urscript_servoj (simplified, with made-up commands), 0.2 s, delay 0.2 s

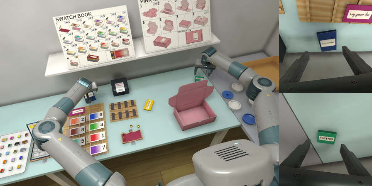R joints 91 27 -91 54 -105 76 -131, 873 -322 872, 33 -13 -93, 36 93 0, 84. L joints 104 51 -115 76 -106 53 -128, 826 501 895, 56 18 -81, -30 95 0, 93. Torso joints 591. Base. Camera -21 195 1763, 67 -3 -75, -13 -99 -7
right: servoj([1.5947, 0.4781, -1.5929, 0.9368, -1.8291, 1.3273, -2.2783])
right: rq_move(88)
left: servoj([1.8205, 0.8851, -2.0038, 1.3324, -1.8469, 0.9325, -2.2368])
left: rq_move(69)
set_torso([0.591])
set_base([0.000, 0.000, 0.0000])

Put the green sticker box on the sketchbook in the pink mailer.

right: servoj([1.5949, 0.4788, -1.5929, 0.9393, -1.8297, 1.3273, -2.2763])
left: servoj([1.8109, 0.8851, -2.0000, 1.2980, -1.8373, 0.9171, -2.2686])
set_base([0.000, 0.000, 0.0002])
